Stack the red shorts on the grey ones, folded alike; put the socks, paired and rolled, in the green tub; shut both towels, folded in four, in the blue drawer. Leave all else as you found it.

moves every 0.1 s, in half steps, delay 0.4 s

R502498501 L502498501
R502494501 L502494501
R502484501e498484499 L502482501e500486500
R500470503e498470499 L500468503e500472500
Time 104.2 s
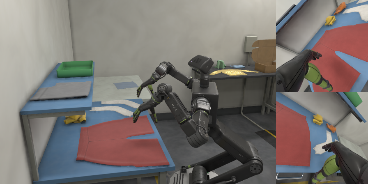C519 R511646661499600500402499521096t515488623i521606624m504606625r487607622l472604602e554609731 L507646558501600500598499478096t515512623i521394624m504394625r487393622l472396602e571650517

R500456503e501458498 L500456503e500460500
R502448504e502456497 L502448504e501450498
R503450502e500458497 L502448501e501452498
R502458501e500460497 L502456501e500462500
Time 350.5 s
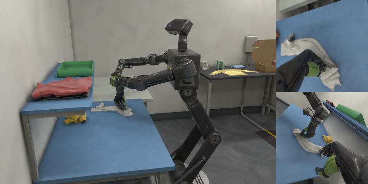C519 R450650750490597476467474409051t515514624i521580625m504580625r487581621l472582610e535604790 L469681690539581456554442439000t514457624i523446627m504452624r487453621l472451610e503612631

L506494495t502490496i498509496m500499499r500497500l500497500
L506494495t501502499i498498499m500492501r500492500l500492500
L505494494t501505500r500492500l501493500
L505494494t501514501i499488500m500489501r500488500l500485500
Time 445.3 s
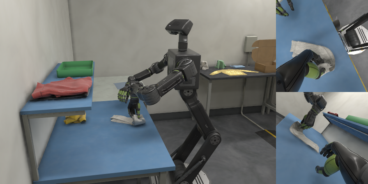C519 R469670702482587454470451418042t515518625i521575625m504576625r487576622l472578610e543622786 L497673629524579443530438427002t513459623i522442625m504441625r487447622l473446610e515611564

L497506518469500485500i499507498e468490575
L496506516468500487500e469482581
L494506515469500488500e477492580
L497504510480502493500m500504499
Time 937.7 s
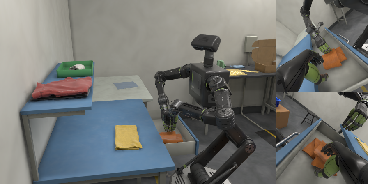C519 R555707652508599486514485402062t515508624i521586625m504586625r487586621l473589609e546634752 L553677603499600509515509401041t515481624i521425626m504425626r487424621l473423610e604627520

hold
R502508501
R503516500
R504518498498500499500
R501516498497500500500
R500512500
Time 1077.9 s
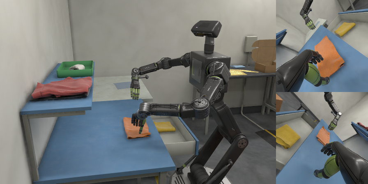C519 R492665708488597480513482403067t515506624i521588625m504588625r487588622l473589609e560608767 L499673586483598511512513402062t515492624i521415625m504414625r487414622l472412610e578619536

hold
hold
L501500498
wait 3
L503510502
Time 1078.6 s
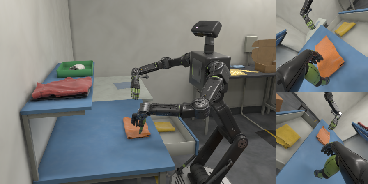C519 R492664708488597481513483402067t515506624i521588625m504588625r487588622l473589609e560608767 L499672585482598511513513402062t515492624i521415625m504414625r487414622l472412610e578619536

L505522506497500500500t500499500i500501500m500501500r501501500
L504528508
L503524507497500500500t500498500m499500500l501501500
L504520505t500499500m500501500r500501500l500500499
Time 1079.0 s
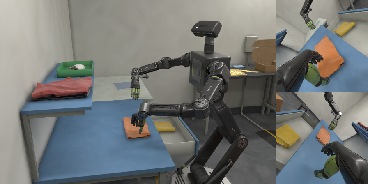C519 R492664708488597481513483402067t515506624i521588625m504588625r487588622l473589609e560608767 L498673585482598511512513402062t515492624i521415625m504414625r487414622l472412610e578619536

L503516502t500498500i500501500l500501500
L502514501t500499500
L502512501m500501500l500501500
L503508500
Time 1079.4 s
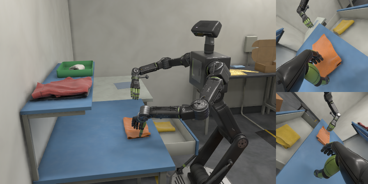C519 R492664708488597481513483402067t515506624i521588625m504588625r487588622l473589609e560608767 L499679587482598509512511401060t515491624i521415625m504415625r488415622l472413610e578621538

hold
hold
hold
L501500498
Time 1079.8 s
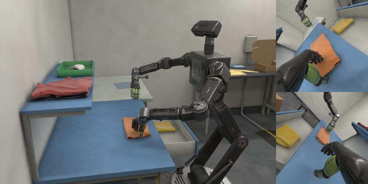C519 R492664708488597481513483402067t515506624i521588625m504588625r487588622l473589609e560608767 L499682587482598509512511401059t515490624i521416625m504416625r488415622l472414609e578623539

L501502498
hold
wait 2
L503500500
hold
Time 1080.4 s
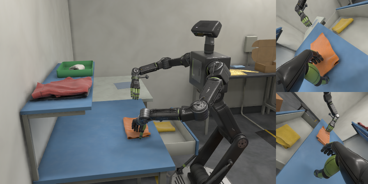C519 R492664708488597481513483402067t515506624i521588625m504588625r487588622l473589609e560608767 L499683587482598509512511401058t515490624i521416625m504416625r488415622l472414609e578624539

hold
hold
L502500501
L502504501
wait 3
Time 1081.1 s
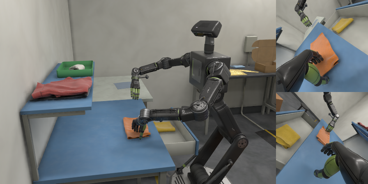C519 R492664708488597481513483402067t515506624i521588625m504588625r487588622l473589609e560608767 L499683587482598509512511401058t515490624i521416625m504416625r488415622l472414609e578624539

L502500497
L502504497
hold
L503502500t500501500
L503502500501500498500
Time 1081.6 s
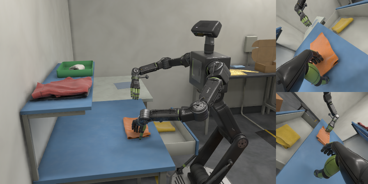C519 R492664708488597481513483402067t515506624i521588625m504588625r487588622l473589609e560608767 L499684587482598509512511401058t515490624i521416625m504416625r488415622l472414609e578624539

hold
hold
L502502501502500501500t501500500r500505500l500504500
L502502504t501490500i499505500m500503500r500506500l500506500
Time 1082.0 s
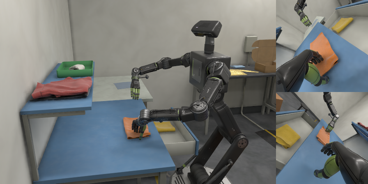C519 R492664708488597481513483402067t515506624i521588625m504588625r487588622l473589609e560608767 L499684587482598509512511401058t515489624i521416625m504416625r488415622l472414609e578624540

L503502507504500501500t502476497i499512499m500506499
L501502508t502470495i499515499m500508499r500503500
L501500506504500501500t504463488i500521496m500513497r500505500l500504500
L500498503504500501500t503467486i500522494m500515497r500508500l500508500
L503498502504502501500t502481493i500516496m500513498r500510500l500510500
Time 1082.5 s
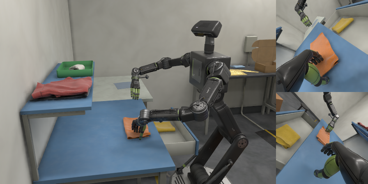C519 R492664708488597481513483402067t515506624i521588625m504588625r487588622l473589609e560608767 L499684587482598509513512401058t515490624i521417625m504417625r488419622l472418609e578624540

L502498504t501493498i500512497m500507500r500508500l500508500
L502500504503500502500t500502502i500509499m500502501r500504500l500503500
L500500503504500501500t499513505i500503500m500499501r499500500
L500500503t499520507i500498501m500496502r500498500l500498500
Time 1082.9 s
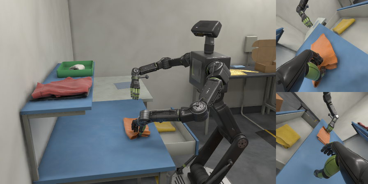C519 R492664708488597481513483402067t515506624i521588625m504588625r487588622l473589609e560608767 L499685589482598513513515402008t517454617i521433624m504430623r488425622l472423609e578625540

L502500504504500501500t499517505i500498501m500498502r499500500l501500500
L502498504t499513503i500497501r500501500
L500498503504502501500t500503501r500504500l500504500
L500500503504502501500t501492499i500503499m500502499r501506500l500506500
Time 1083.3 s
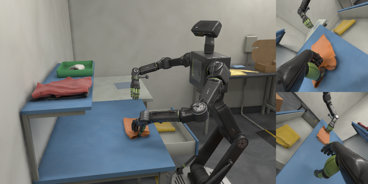C519 R492664708488597481513483402067t515506624i521588625m504588625r487588622l473589609e560608767 L499685590482597516512518402008t516458620i521435624m504435624r488432622l472430609e578626541

Lt501483496i499507498m500504498
L503502502502500501500t502478493i499510497m500505498r500503500
Lt501488496i500506499m500503499
Lt501497499i500503500r500501500l500501500
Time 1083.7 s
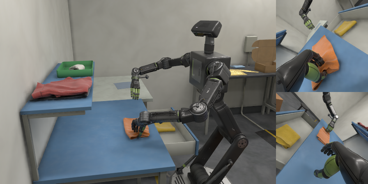C519 R492664708488597481513483402067t515506624i521588625m504588625r487588622l473589609e560608767 L498684591482597518511521403025t515473624i521433625m504432626r487433622l473431609e577627542

Lt500502501i500501500r500502500
Lt500504502i500501500m500500501l500502500
Lt500504502i500500501
Lt500504502m500499501r500501500
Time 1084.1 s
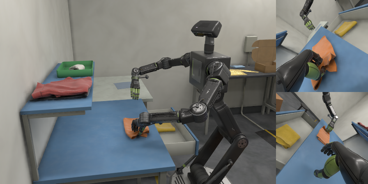C519 R492664708488597481513483402067t515506624i521588625m504588625r487588622l473589609e560608767 L498685592481596520511522403006t516458621i521438624m504436624r488437622l473436609e578627542

Lm500500501r500502500l500501500
Lm500501500l500502500
Lr500502500
hold
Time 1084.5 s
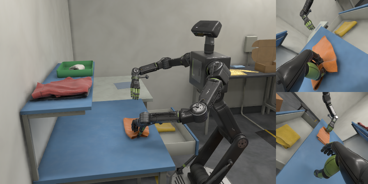C519 R492664708488597481513483402067t515506624i521588625m504588625r487588622l473589609e560608767 L498685592481596520511522403009t516461623i521438625m504436625r488439622l473438609e578627542

L502498501t500503501r500499500l500499500
L502496501i500501500r500501500l500501500
L500494503t500497499i500504499m500502499
Lt501490497i500507498m500503499
L502496504497500500500t501485494i500508497m500504498
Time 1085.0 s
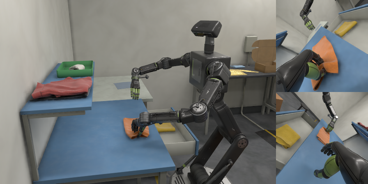C519 R492664708488597481513483402067t515506624i521588625m504588625r487588622l473589609e560608767 L498685592481596520511522403010t516463623i521438625m504437625r488442622l473440609e578627542

L502494504494498498500t501487495i500507498m500503499
L502494501491498499500r500501500
L502496501491498499500m500502500e492486497
L502496501493498500500
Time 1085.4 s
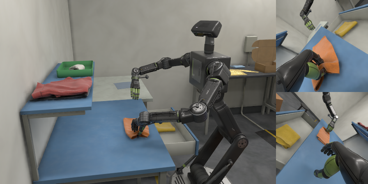C519 R492664708488597481513483402067t515506624i521588625m504588625r487588622l473589609e560608767 L498684592481596519511522403006t516460623i521440625m504439624r488442622l473441609e577627542

L502494501493500500500l500501500
L503494500m500502499
L503494500
hold
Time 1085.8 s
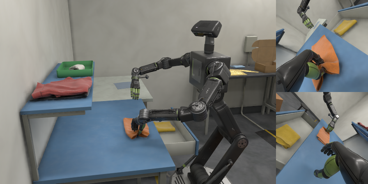C519 R492664708488597481513483402067t515506624i521588625m504588625r487588622l473589609e560608767 L498683593482597513512516402003t516458622i521441625m504440624r488443622l473441609e577625541

Li499507498
hold
hold
L501484506503500500500
L500472510504500501500
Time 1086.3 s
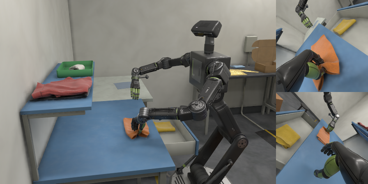C519 R492664708488597481513483402067t515506624i521588625m504588625r487588622l473589609e560608767 L498683593482598511512513402003t516458622i521441625m504440624r488443622l473442609e576624541

L501468513504500501500
L501472516
L500472517
L499472519
L499472519
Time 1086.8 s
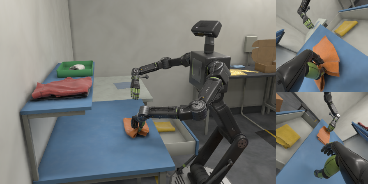C519 R492664708488597481513483402067t515506624i521588625m504588625r487588622l473589609e560608767 L498679594482598513512515402003t515458622i520441625m504440624r488443622l473442609e576623540

L500474520497500500500
L501476523496500499500
L499478522
L499484514
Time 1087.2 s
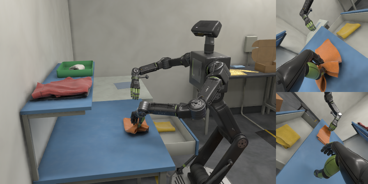C519 R492664708488597481513483402067t515506624i521588625m504588625r487588622l473589609e560608767 L497674598482597513512516402003t515458622i520441625m504440624r488443622l473442609e575622540

hold
hold
hold
hold
